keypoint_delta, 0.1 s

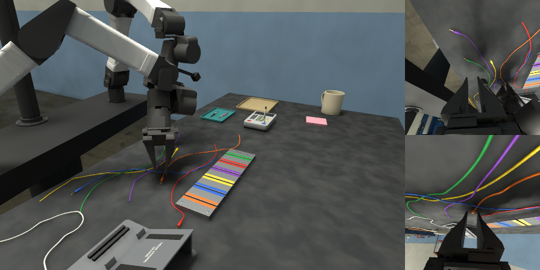R -95 342 551, 9 77 -63, 99 0 14, 21. L -101 254 773, -21 94 -28, 79 0 -61, 21. Camera 361, 1 40 92, 100 -2 0

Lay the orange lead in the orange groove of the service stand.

R500504500500500500500500500 L500500500
